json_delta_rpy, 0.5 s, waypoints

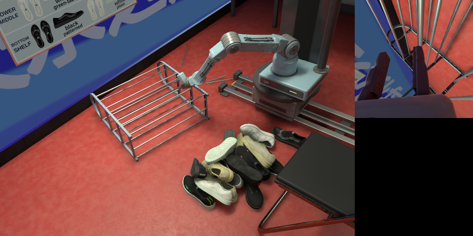R 516 -499 285, 15 -78 -60, -2 61 -80, 36. Base. Camera 1730 758 1593, -50 -55 -67, -66 74 -10

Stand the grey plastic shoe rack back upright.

{"arm": {"position": {"x": 22.4, "y": -66.1, "z": 6.9}, "rotation": {"roll": -1.2, "pitch": -6.0, "yaw": -5.6}}}
